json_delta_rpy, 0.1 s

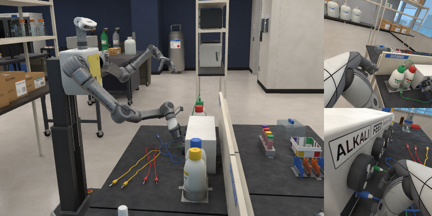R 693 -74 49, 42 0 -91, 0 -100 0, 19, tips 16 26 122, 18 75 123, 6 47 80, -11 43 71. L 525 552 406, 0 -77 -64, -100 0 0, 104, tips 9 10 133, 25 -112 135, 7 -113 135, -11 -113 131. Base. Camera 842 -1920 772, -14 95 -27, 99 14 -3

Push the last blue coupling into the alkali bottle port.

{"right": {"position": {"x": -12.4, "y": 3.0, "z": 8.6}, "rotation": {"roll": 0.0, "pitch": -0.4, "yaw": 2.8}}}
